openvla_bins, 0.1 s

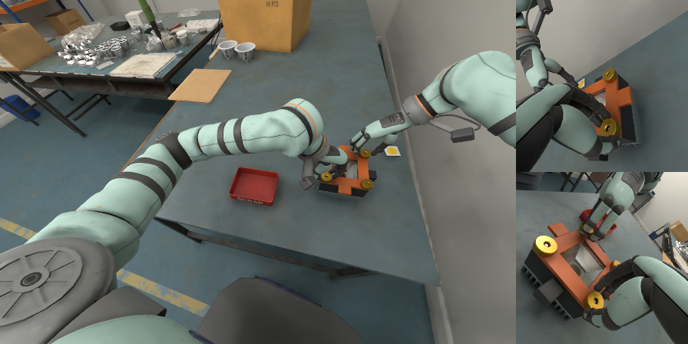R 286 -52 452, 11 56 82, -98 -6 18, 25, tips 12 21 104, 17 59 105, 3 58 105. L 169 10 426, 9 55 83, -96 27 -8, 24, tips 13 -22 104, 19 -59 105, 3 -58 105. Base. Camera 464, -11 -55 -83

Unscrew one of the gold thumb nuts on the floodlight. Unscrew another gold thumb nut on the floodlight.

128 128 128 133 153 165 107 128 126 128 128 129 128 128 130 128 128 128 128 133 154 166 106 128 130 128 128 126 128 128 127 128 128 128 128
